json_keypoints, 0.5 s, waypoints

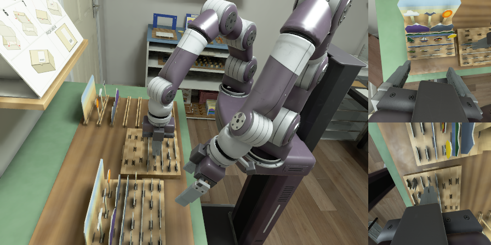R 374 110 117, 0 -1 -100, 100 2 0, 2. L 302 319 204, 44 -11 -89, -24 -97 0, 94. Base. Camera 399 721 675, -13 -80 -58, -99 7 13
{"right": {"points": [374.3, 111.4, 237.0, 363.6, 110.0, 117.0, 385.3, 110.4, 117.0]}, "left": {"points": [249.3, 331.8, 311.2, 288.1, 263.4, 204.1, 315.8, 374.0, 204.2]}, "base": [0.0, 0.0, 0.000]}

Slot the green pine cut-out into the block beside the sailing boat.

{"right": {"points": [373.7, 109.1, 224.4, 363.9, 108.3, 104.4, 384.3, 108.7, 104.5]}, "left": {"points": [249.2, 331.4, 311.2, 288.0, 263.1, 204.1, 315.8, 373.7, 204.4]}}
